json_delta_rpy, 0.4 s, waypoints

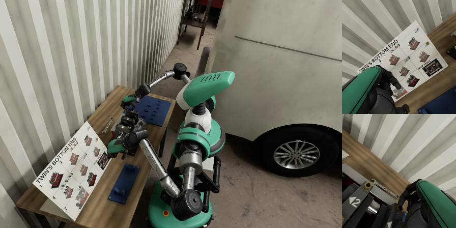R 515 -121 176, 1 1 -100, 100 3 1, 1, tips 16 35 107, 19 58 108, 6 44 63, -10 41 57, -22 41 51. L 380 340 281, -1 1 -100, -100 1 1, 22, tips 15 -21 124, 15 -72 125, 6 -43 74, -10 -40 66, -21 -39 60. Base. Camera 96 935 1112, 9 -77 -63, -96 -23 14

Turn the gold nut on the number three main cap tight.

{"right": {"position": {"x": -1.1, "y": 0.0, "z": -0.2}, "rotation": {"roll": -0.6, "pitch": 0.4, "yaw": -19.0}, "grip": 0.00, "thumb": {"thumb_x": 4.2, "thumb_y": 22.6, "thumb_z": -15.8}, "index": {"index_x": 4.9, "index_y": -22.5, "index_z": -17.1}, "middle": {"middle_x": 0.0, "middle_y": 1.2, "middle_z": -1.1}, "ring": {"ring_x": -0.6, "ring_y": 0.5, "ring_z": -0.3}, "little": {"little_x": 0.0, "little_y": 1.0, "little_z": -1.1}}, "left": {"position": {"x": 0.2, "y": 0.3, "z": 0.3}, "thumb": {"thumb_x": 0.1, "thumb_y": 0.0, "thumb_z": 0.0}, "index": {"index_x": -0.1, "index_y": -0.4, "index_z": 0.0}, "middle": {"middle_x": -0.2, "middle_y": -0.2, "middle_z": -0.7}, "ring": {"ring_x": -0.1, "ring_y": 0.1, "ring_z": -0.1}, "little": {"little_x": 0.3, "little_y": 0.0, "little_z": 0.0}}, "base": {"forward": -0.1, "left": 0.0, "turn_left": 0.0}}
